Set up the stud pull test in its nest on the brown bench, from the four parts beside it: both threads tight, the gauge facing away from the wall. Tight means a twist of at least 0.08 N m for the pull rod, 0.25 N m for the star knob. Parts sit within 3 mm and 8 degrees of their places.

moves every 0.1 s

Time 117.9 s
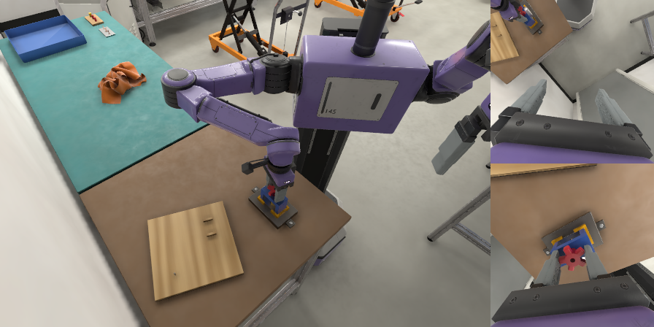C551 R523677363500600500471500596046e455619412 L589586315500600500600500490094e626569380

R500500500500569500500e500496500
R500500500500569500500
R500500500500569500500
R500500500500569500500
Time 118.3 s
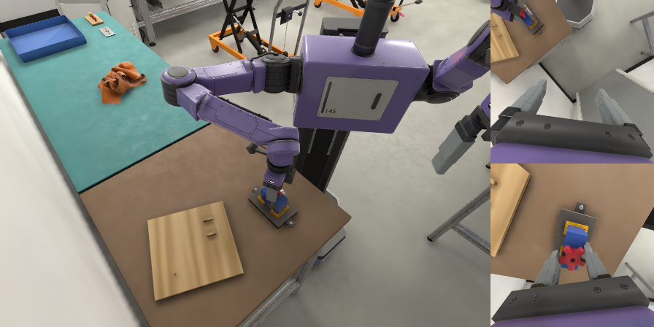C551 R523678363500600500553500585046e455617412 L589586315500600500600500490094e626569380

R500500500500569500500e500494501
R500500500500568500500
R500500500500568500500
R500500500500569500500e499497501
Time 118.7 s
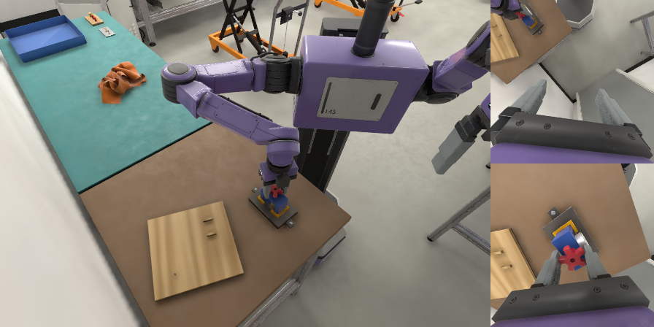C551 R523678363500600500598500518046e455614412 L589586315500600500600500490094e626569380

R500500500500569500500
R500500500500569500500
R500500500500569500500
R500500500500569500500
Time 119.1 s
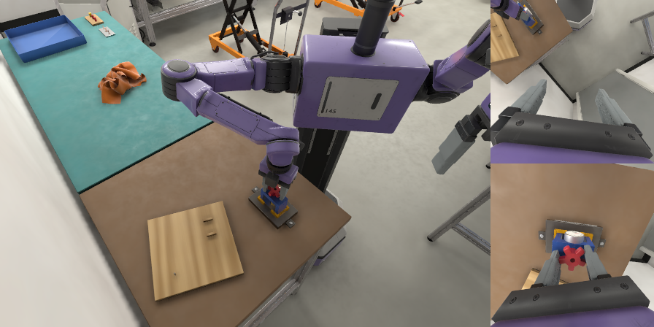C551 R523678364500600500579500439046e455612412 L589586315500600500600500490094e626569380

R500500500500569500500e501495500
R500500500500560500500
R500500500500538500500
R500500500500517500500
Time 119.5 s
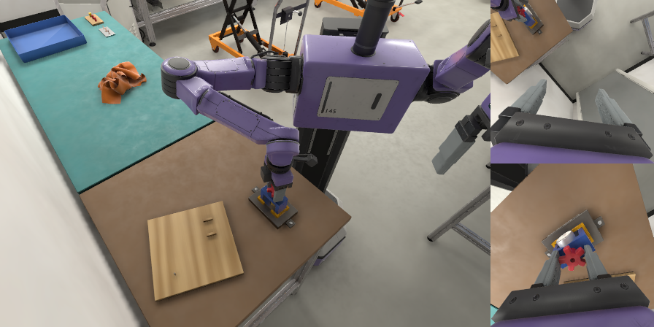C551 R523678364500600500527500404046e456611412 L589586315500600500600500490094e626569380

hold
hold
hold
R500500500500500500514
R500500500500500500509
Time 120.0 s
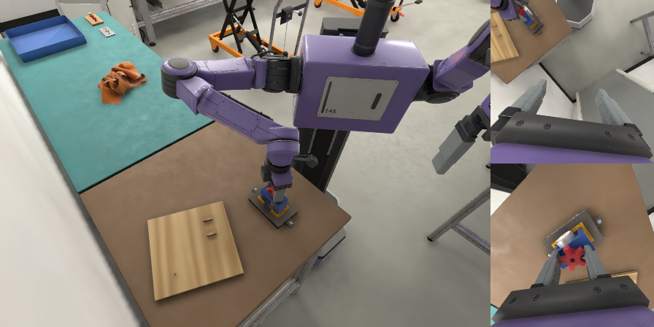C551 R523678364500600500525500403053e456610412 L589586315500600500600500490094e626569380

hold
hold
R500499500500491500500
R500499500500470500500
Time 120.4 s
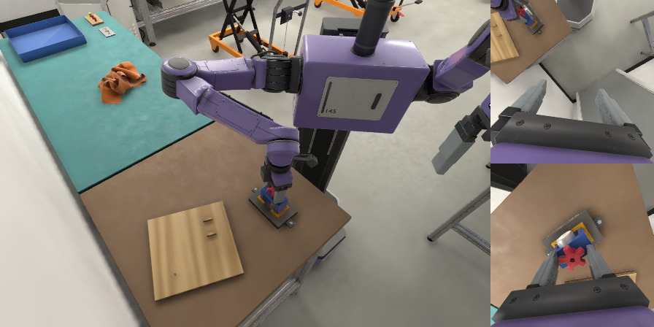C551 R523678364500600500530500405055e456610412 L589586315500600500600500490094e626569380

R500500500500448500500
R500500500500435500500e499508500
R500500500500432500500
R500500500500432500500
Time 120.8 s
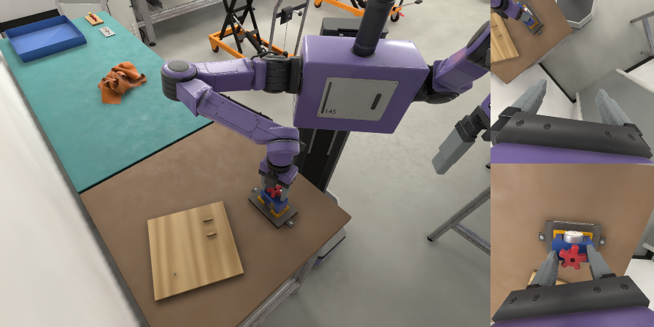C551 R523677363500600500588500452055e455612412 L589586315500600500600500490094e626569380

R500500500500432500500
R500500500500431500500e500507499
R500500499500431500500
R500500499500431500500
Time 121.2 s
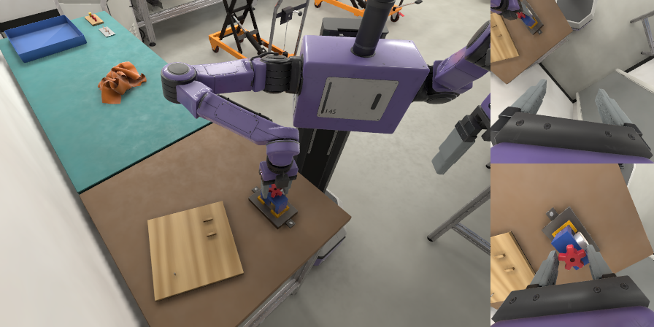C551 R523678363500600500594500533055e455615412 L589586315500600500600500490094e626569380

R500500500500432500500e499506500
R500500500500432500500
R500500501500432500500
R501500500500431500500e499508499
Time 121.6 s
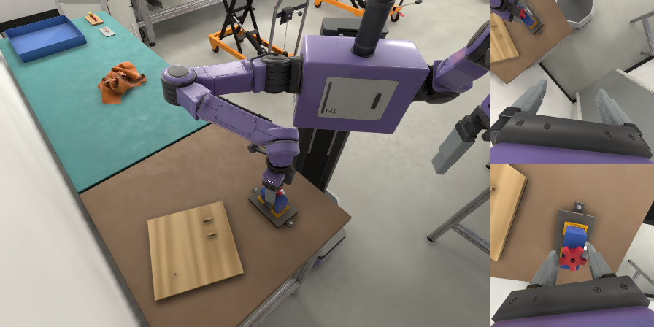C551 R523678363500600500539500592055e455616412 L589586315500600500600500490094e626569380

R501499500500431500500
R501500500500431500500
R500500500499432500500
R500500500499432500500
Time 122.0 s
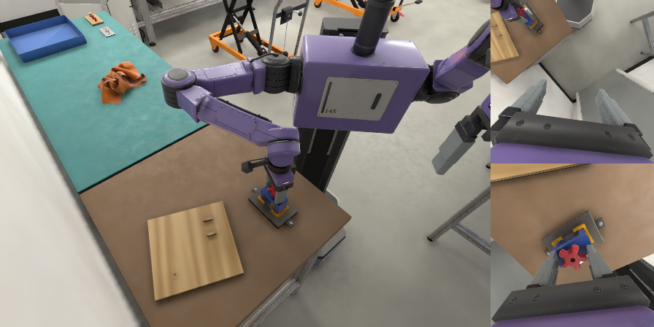C551 R523678363500600500458500591055e455618412 L589586315500600500600500490094e626569380

R500500500500432500500e499508500
R501500500500431500500
R501501501500431500500
R500500500500431500500
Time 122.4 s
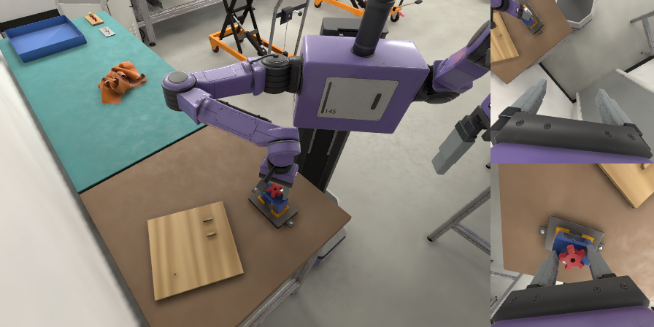C551 R523678363500600500404500529055e455621411 L589586315500600500600500490094e626569380

R500500501500432500500
R500499500500432500500e499505500
R500500501500440500500
R500500500500462500500
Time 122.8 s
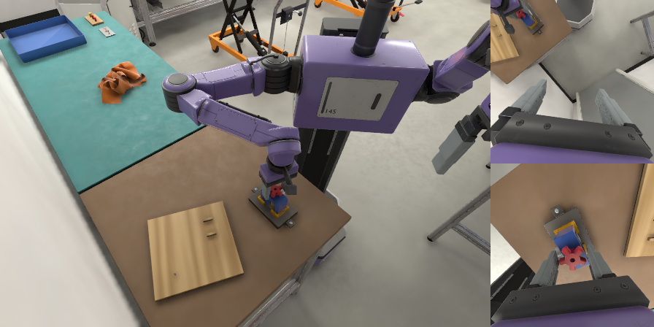C551 R523678363500600500412500453055e455622411 L589586315500600500600500490094e626569380

R500500500500483500500
hold
hold
hold
R500500500500501500460
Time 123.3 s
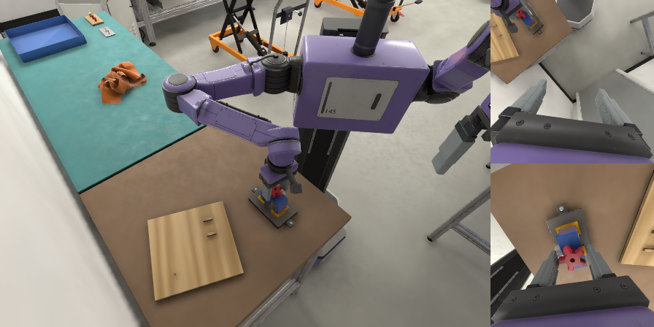C551 R523678363500600500416500446055e455622411 L589586315500600500600500490094e626569380

R500500500500500500460
R500500500500500500460
R500500500500500500490
R500500500500509500490
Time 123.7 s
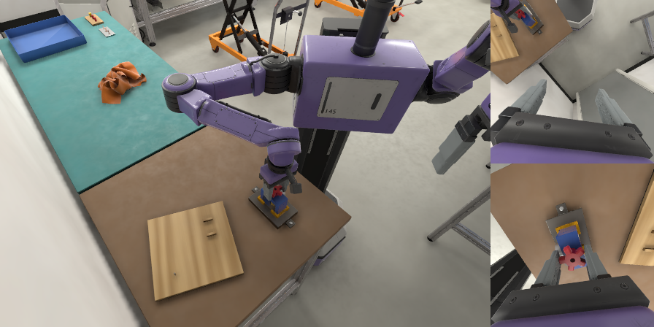C551 R523678363500600500416500446046e455622411 L589586315500600500600500490094e626569380

R500500500500530500490
R500500500500550500500e499497501
R500500500500563500500
R500500500500566500500
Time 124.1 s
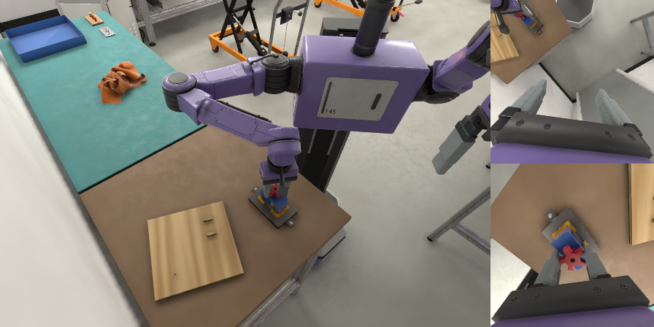C551 R523678363500600500400500492046e455621411 L589586315500600500600500490094e626569380

R500500500500567500500e500497500
R500500500500567500500
R500500500500567500500
R500500500500567500500
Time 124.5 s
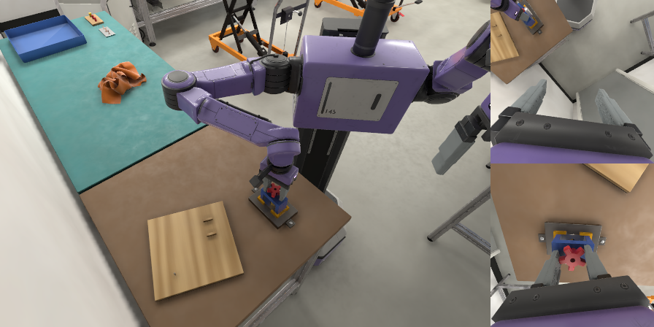C551 R523678363500600500426500567046e455620411 L589586315500600500600500490094e626569380

R500500500500567500500e499497501
R500500500500567500500
R500500500500567500500
R500500500500567500500
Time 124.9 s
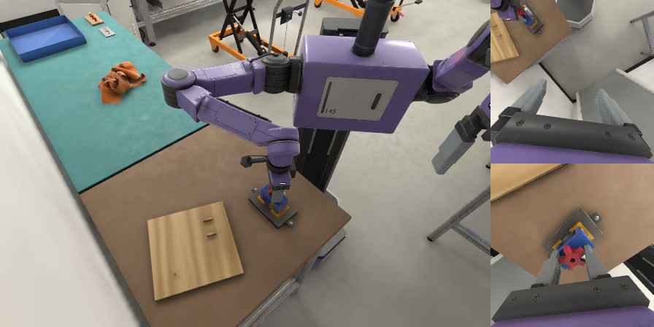C551 R523678363500600500498500600046e455618412 L589586315500600500600500490094e626569380

R500500500500567500500
R500500500500567500500e501496500
R500500500500567500500
R500500500500567500500
